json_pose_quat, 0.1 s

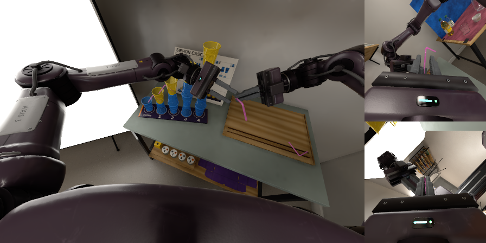R 449 -162 1119, -19 91 -37, -52 -41 -75, 3. L 422 -120 1148, -55 -83 -9, -46 39 -80, 22. Base. Camera 128 5 1418, 56 5 -83, 9 -100 0
{"right": {"position": [0.449, -0.162, 1.119], "rotation": [0.513, -0.807, 0.178, 0.231], "gripper": 0.003}, "left": {"position": [0.422, -0.120, 1.148], "rotation": [0.390, 0.023, -0.738, 0.551], "gripper": 0.022}, "base": [0.000, 0.000, 0.000]}

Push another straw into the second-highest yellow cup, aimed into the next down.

{"right": {"position": [0.449, -0.163, 1.119], "gripper": 0.000}, "left": {"position": [0.413, -0.132, 1.146], "rotation": [0.390, 0.025, -0.731, 0.559]}}
